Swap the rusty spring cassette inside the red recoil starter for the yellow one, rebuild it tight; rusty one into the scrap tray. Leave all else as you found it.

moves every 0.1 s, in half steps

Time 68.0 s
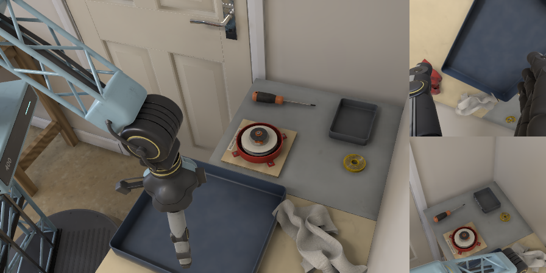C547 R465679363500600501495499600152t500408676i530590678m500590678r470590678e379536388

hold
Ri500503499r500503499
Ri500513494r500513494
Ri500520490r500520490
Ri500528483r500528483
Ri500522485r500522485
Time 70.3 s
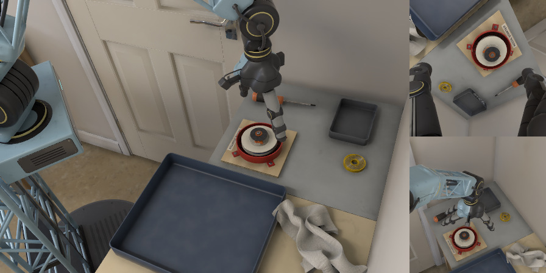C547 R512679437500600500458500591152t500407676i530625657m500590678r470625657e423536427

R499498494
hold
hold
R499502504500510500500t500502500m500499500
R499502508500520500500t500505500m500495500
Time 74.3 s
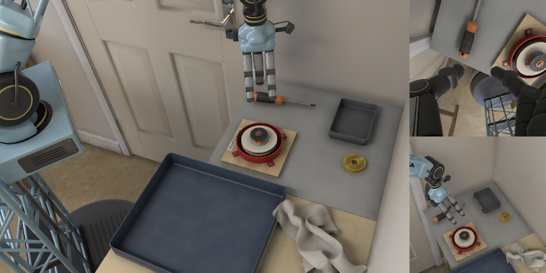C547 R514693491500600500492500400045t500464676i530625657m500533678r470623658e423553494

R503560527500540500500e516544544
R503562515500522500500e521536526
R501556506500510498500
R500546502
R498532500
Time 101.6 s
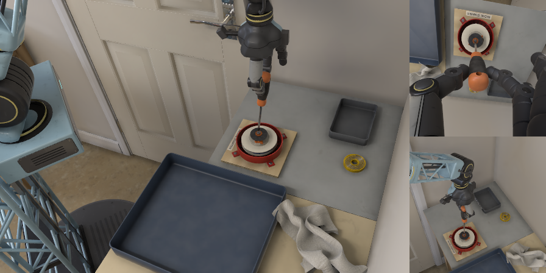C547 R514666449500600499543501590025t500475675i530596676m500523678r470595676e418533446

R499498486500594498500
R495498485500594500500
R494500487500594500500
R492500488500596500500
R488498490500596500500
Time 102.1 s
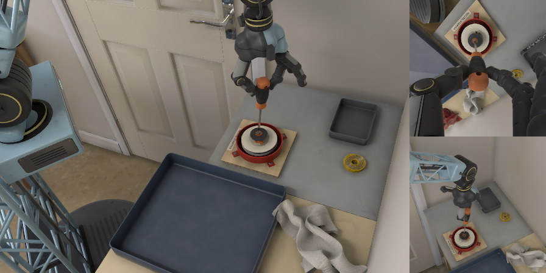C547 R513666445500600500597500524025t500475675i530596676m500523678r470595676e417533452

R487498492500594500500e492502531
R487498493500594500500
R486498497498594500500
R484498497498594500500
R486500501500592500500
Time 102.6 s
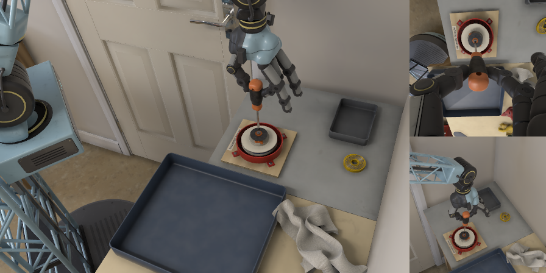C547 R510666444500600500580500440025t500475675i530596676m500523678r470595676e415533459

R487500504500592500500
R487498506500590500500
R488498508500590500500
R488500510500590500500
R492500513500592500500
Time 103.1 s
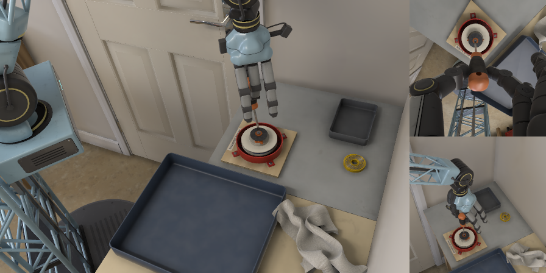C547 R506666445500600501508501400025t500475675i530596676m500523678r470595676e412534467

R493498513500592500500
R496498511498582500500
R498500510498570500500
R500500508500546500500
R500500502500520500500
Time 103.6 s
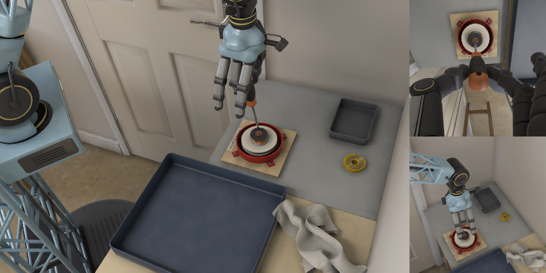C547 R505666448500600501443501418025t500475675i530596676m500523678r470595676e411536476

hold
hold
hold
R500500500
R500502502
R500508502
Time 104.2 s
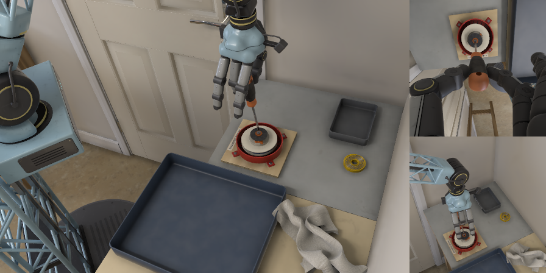C547 R505666449500600501442500419025t500475675i530596676m500523678r470595676e411536476

R500510502
R500512500500496500500
R500510498500486500500
R499508494500466500500e506498489
R502506490500448500500e504496480
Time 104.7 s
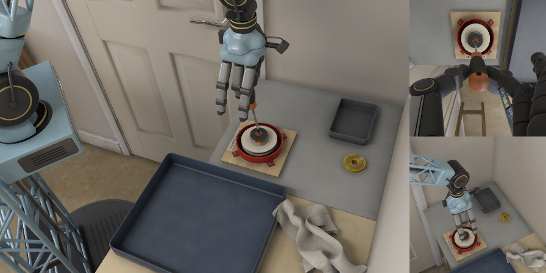C547 R505668448500600500457500410025t500475675i530596676m500523678r470595676e412536476

R502504488500432500500e506494469
R505504487502422500500e507492463
R507504487502414500500
R508504489500410500500
R512504492500406500500
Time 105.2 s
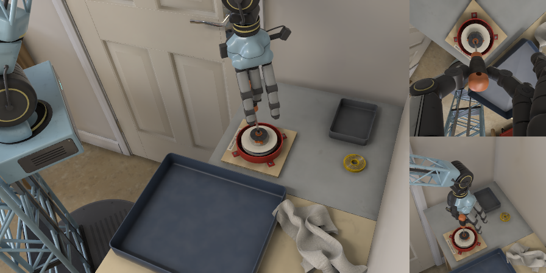C547 R507668445500600501530501405025t500475675i530596676m500523678r470595676e414534466

R514504492500406500500
R515504495500406500500
R515504497500406500500
R514504501500406500500
R514504503500406502500
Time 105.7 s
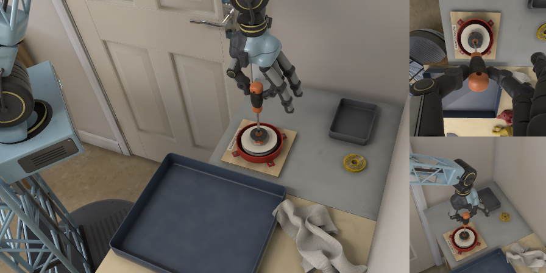C547 R511668444500600500592500461025t500475675i530596676m500523678r470595676e416533457

R513504505500406502500
R513504507500406500500
R511504508500404500500
R510504512500404500500
R508504514502404500500
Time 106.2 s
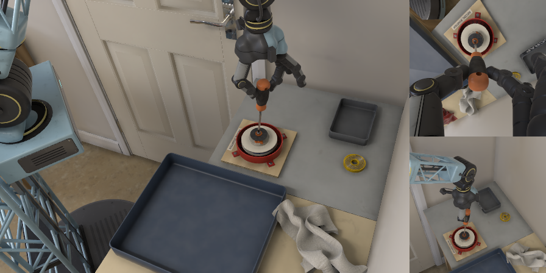C547 R514668446500600499589500546025t500475675i530596676m500523678r470595676e418534450

R505504515502404500500
R503504515500402500500
R501504516500402500500
R497504516500402500500
R493504513500404500500e499498484
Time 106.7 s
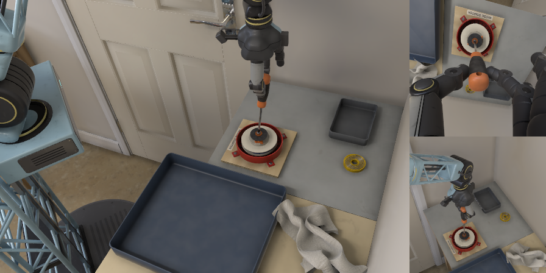C547 R514668450501600500520500598025t500475675i530596676m500523678r470595676e419533444

R492504513500404500500
R490504512500406500500
R488504508500406500500
R489504506500406502500
R487504506500406502500
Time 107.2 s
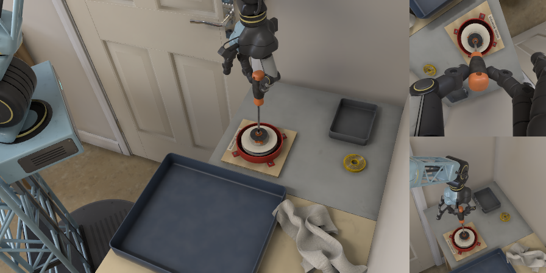C547 R511668453501600499438501578025t500475675i530596676m500523678r470595676e418532438

R485504503500412500500
R486504499502426500500
R490504498502446500500
R496504499500472500500
R498504500500490500500
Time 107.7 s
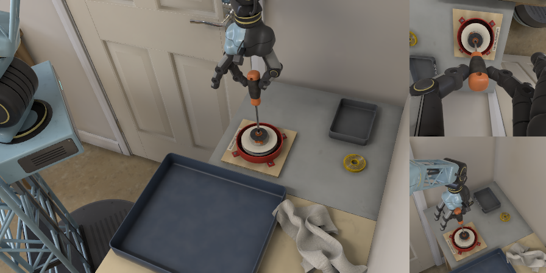C547 R509668453501600500408501539025t500475675i530596676m500523678r470595676e416531433

hold
hold
R500498498500502502500
R500492500500508502500
R506490501500534500500
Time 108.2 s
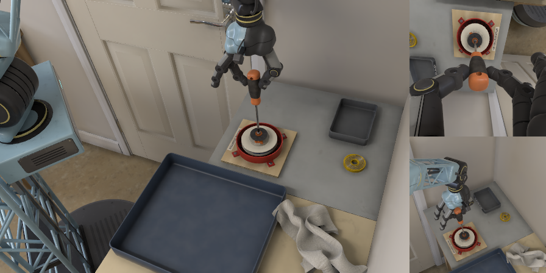C547 R509667453500600500410500544025t500475675i530596676m500523678r470595676e416532433

R510488500500562498500
R513492498500580500500
R513496496500588500500
R513498494500592500500
R512498492500594500500
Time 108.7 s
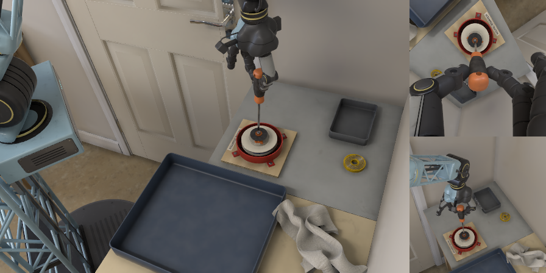C547 R512666452501600500466500594025t500475675i530596676m500523678r470595676e417532438

R510500490500594500500
R508500487500594500500
R507500487500594500500
R505498485498594500500
R501498484498594500500
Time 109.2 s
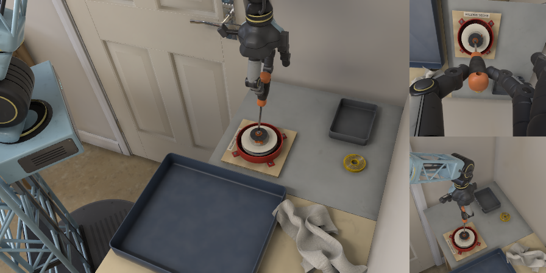C547 R514666448500600499551501586025t500475675i530596676m500523678r470595676e418533444

R499498486500594500500
R497500485500594498500
R494500487500594498500e494500529
R490498488500596500500
R487498492500596500500
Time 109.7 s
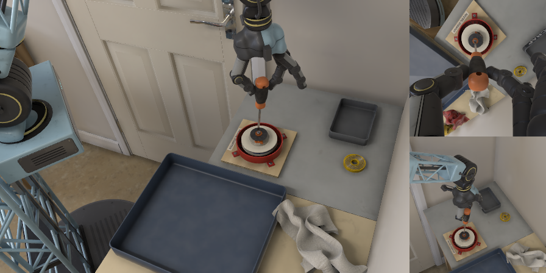C547 R513666445500600500599500515025t500475675i530596676m500523678r470595676e417533451

R487500492500594500500
R487498493500592500500
R486498497500592500500
R486498499500590500500
R486500501500590500500
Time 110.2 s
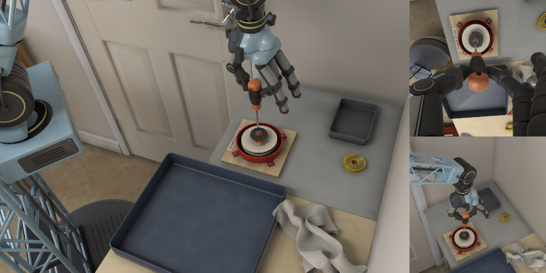C547 R509665444500600501576501435025t500475675i530596676m500523678r470595676e414532457

R487500504500592500500
R489498506498592500500
R488498508500590500500
R488500510500590500500
R492500511500590500500
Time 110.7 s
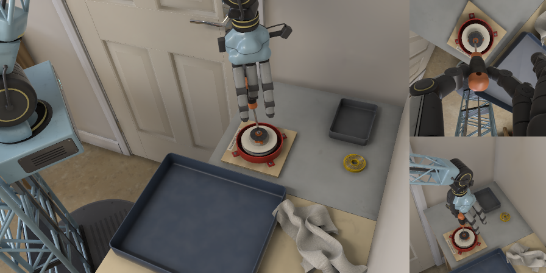C547 R506665446500600501501501400025t500475675i530596676m500523678r470595676e412533465

R493498513500590500500
R496498511500584500500
R498500510500572500500
R499500508500550500500
R499500504498522500500t500524491i500499500m500462482
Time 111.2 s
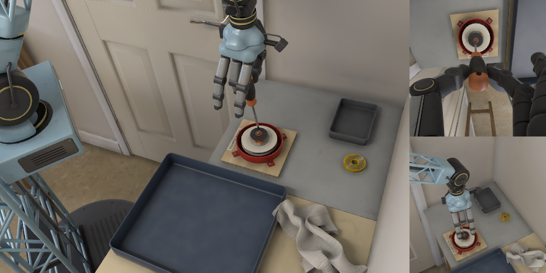C547 R505665449500600501442501418025t500475675i530596676m500523678r470595676e411535473

hold
R500500498500500500500
hold
hold
R500500500
R500504500
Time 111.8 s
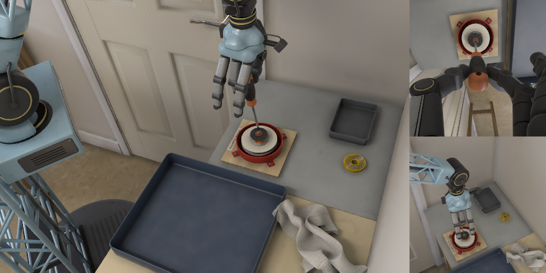C547 R505665449500600501442501419025t500475676i530595676m500523678r470595676e411535474

R500508500
R500510500
R500510500500494500500
R498510498500486500500
R499506496500468500500
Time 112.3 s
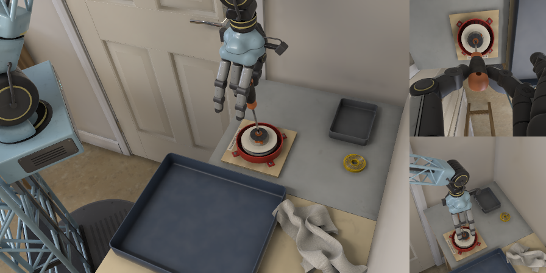C547 R505668448500600501446501416025t500475676i530595676m500523678r470595676e412536474

R500506492500448500500
R504506489500432500500e507496475
R504504489500422500500
R506504491500414502500
R508504489500408502500
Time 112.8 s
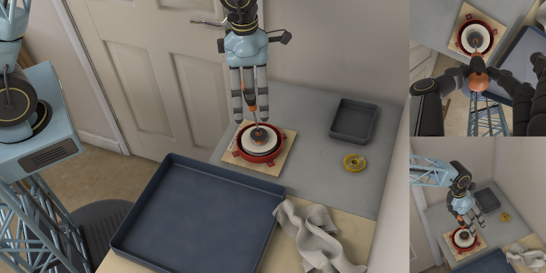C547 R506668446500600500505500400025t500475676i530595676m500523678r470595676e413534467

R512504490500406500500
R514504492500406500500
R513504494500406500500
R515504497500406502500
R513504498500406502500
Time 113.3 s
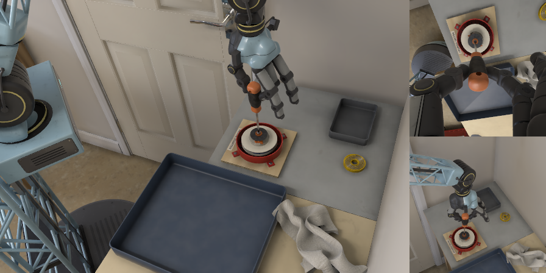C547 R509668444500600500579500439025t500475676i530595676m500523678r470595676e416533457

R514504503502406500500
R513504507502406500500
R513504507500406500500
R512504510500406500500
R510504512500406500500
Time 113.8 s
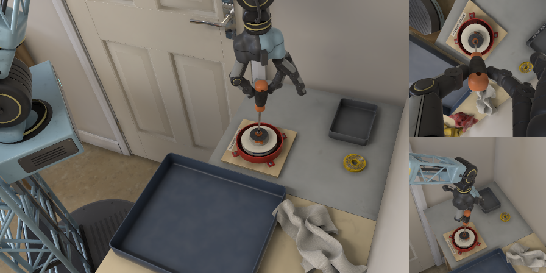C547 R513668445500600500598500521025t500475676i530595676m500523678r470595676e418533450

R508504512500404500500
R505504515500402500500
R503504517500402500500
R499504516500402500500
R497504514500402502500e501500482
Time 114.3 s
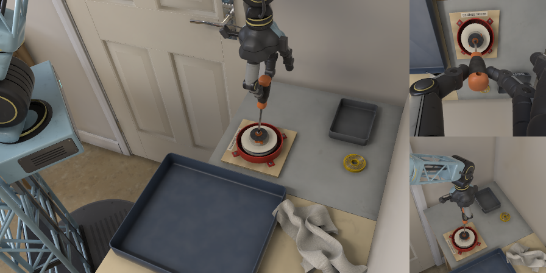C547 R514668449500600499545500589025t500475675i530595676m500523678r470595676e419533444

R495504513500404502500e501500484
R493504515500406500500
R490504512500406500500
R488504508500406500500
R488504508500406500500
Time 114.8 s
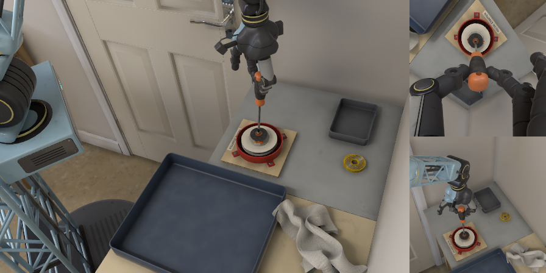C547 R512668452501600499460501592025t500475676i530595676m500523678r470595676e418532438

R485504505500406502500
R485504503500410502500
R489504502502426500500
R492504500502446500500
R494504499500472500500
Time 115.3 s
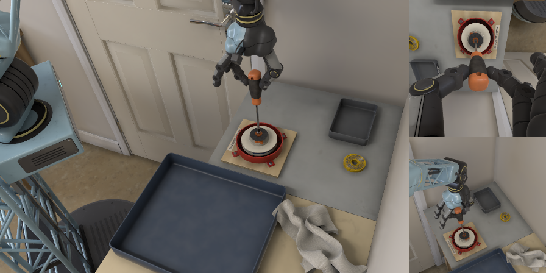C547 R509668453501600500410501543025t500475676i530595676m500523678r470595676e416532432

hold
R498504502500498502500
hold
R500504500500500500500
hold
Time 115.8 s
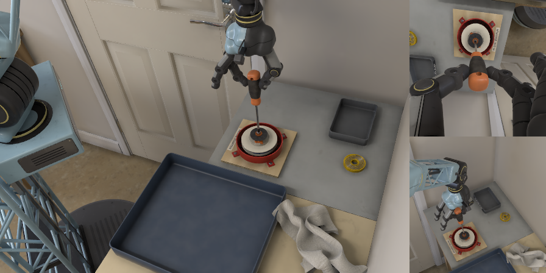C547 R509668453501600500408501539025t500475676i530595676m500523678r470595676e416532432

hold
R500498500500502500500
R500494500500508500500
R504490501500534500500
R510488500500562500500
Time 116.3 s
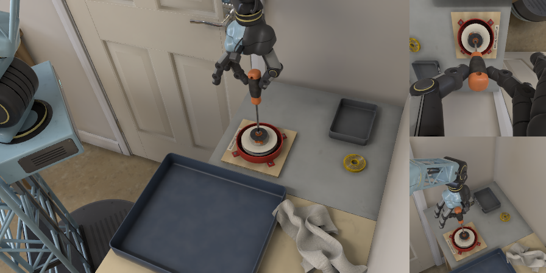C547 R509666453501600500416501554025t500475676i530595676m500523678r470595676e416531432

R514492499500580500500
R515496497500588500500
R511498494500592500500
R510500492500594500500
R510500490500594500500
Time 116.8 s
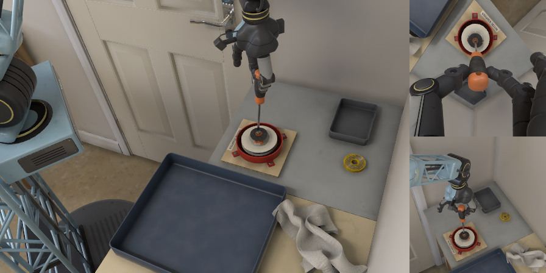C547 R513666451500600500484500599025t500475676i530595676m500523678r470595676e417532438

R508498487500594500500
R507498487500594500500
R503500486500594498500
R501500486498594500500
R499498486500594500500
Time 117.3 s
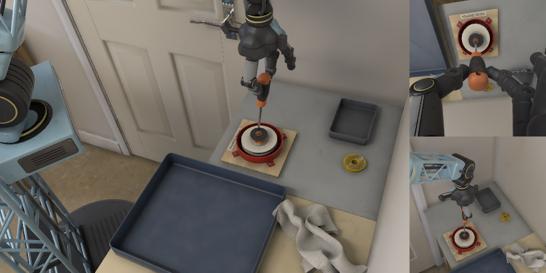C547 R514666448500600499565501576025t500475676i530595676m500523678r470595676e418533444

R496498487500594500500
R493498484500594500500
R490500488500594500500
R490500490500594500500e492500531
R487498492498594500500e492500533
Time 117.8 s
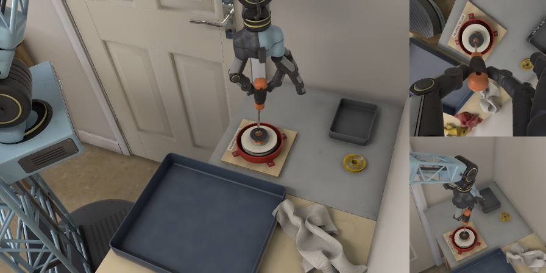C547 R512666444499600500600501498025t500475676i530595676m500523678r470595676e417533450

R487498495498594500500
R486498497500592500500
R486500499500592500500
R486500501500590500500
R487498504500590500500
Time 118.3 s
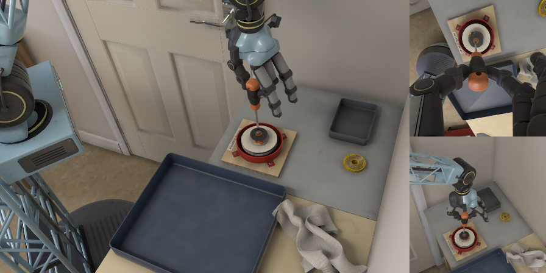C547 R508665444499600501564501423025t500475676i530595676m500523678r470595676e414532457

R489498506500590500500
R488500508498592500500
R488500510498592500500
R492498513500590500500
R495498513500590500500
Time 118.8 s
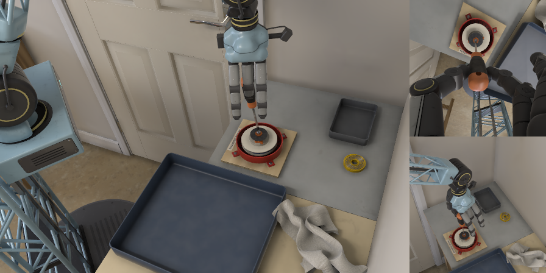C547 R506665447500600501484501401025t500475676i530595676m500523678r470595676e411533465

R498498512500584500500
R498500512498572500500
R499500506498550500500
R499500504500522500500
hold
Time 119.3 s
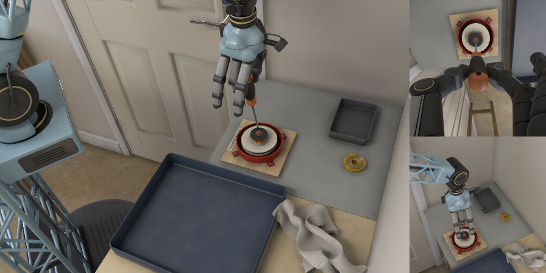C547 R505665449500600501442500419025t500475676i530595676m500523678r470595676e411535472

R500498498
R500498500500500500500
hold
hold
R500502498
R500504498
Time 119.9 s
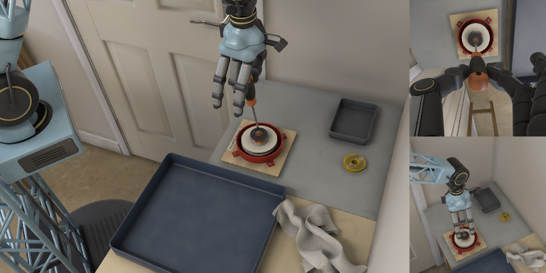C547 R505665449500600501442501419025t500475676i530595676m500523678r470595676e411535472

R500508500
R500510500
R500512498500494500500
R501510496500486500500
R499506496500468500500
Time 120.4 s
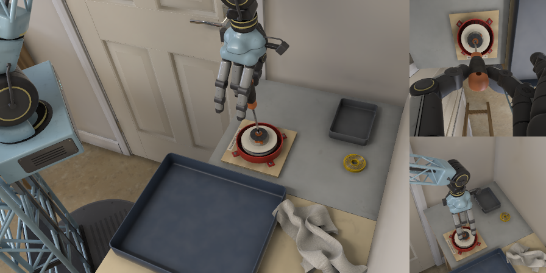C547 R506668448500600501448501415025t500475676i530595676m500523678r470595676e412535472

R499506494500448500500
R502506490500432500500
R504504489500422500500
R506504489500414500500
R508504489500408500500
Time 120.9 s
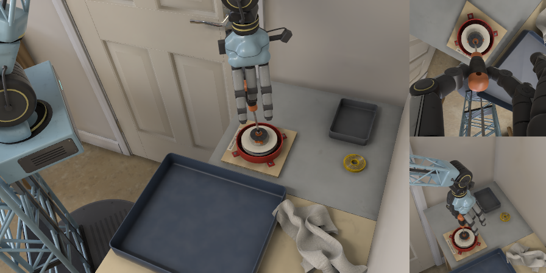C547 R507668445500600500514500401025t500475676i530595676m500523678r470595676e413533464

R510504492500406500500
R511504494500406502500
R513504496500406502500
R515504497500406500500
R513504498500406500500
